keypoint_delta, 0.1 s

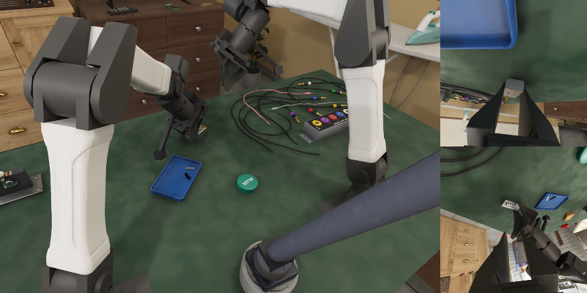R 39 349 658, -55 80 -22, 20 -13 -97, 26. L -62 489 602, 35 79 51, -82 0 57, 29. Camera 1307, 4 66 75, 100 -5 0

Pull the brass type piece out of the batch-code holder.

R497501499498499497500499497 L497491497513503487496502497
